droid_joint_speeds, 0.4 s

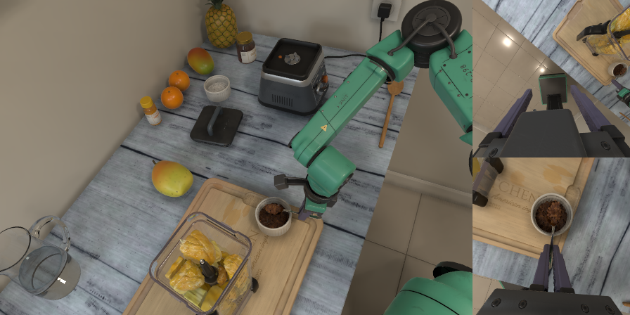R joints 28 108 -50 122 -102 60 56, 325 -379 82, 16 -19 -97, -51 -86 8, 6. L joints 136 8 -103 74 135 -98 63, 445 -9 387, 0 0 -100, 0 -100 0, 80. Torso joints 719. Camera 491 -22 859, -7 -60 -80, -94 31 -15

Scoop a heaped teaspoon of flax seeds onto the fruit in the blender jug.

[0.08, 0.15, 0.03, 0.04, 0.19, 0.02, -0.20, 1.00, 0.00, 0.00, 0.00, 0.00, 0.00, 0.00, 0.00, 0.00, 0.000]
